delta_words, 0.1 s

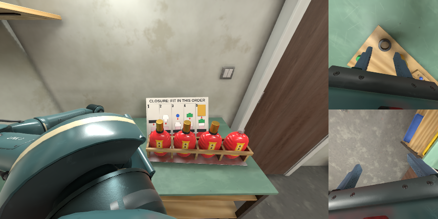R 455 248 -142, 0 100 0, -56 0 83, 110. L -337 501 447, 0 100 0, -85 0 -52, 52. Base. Head 56 32. Camera 591, 0 54 84, 100 0 0

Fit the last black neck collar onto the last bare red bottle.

R right 0 L left 8 down 10 tipaway 0 B500500500
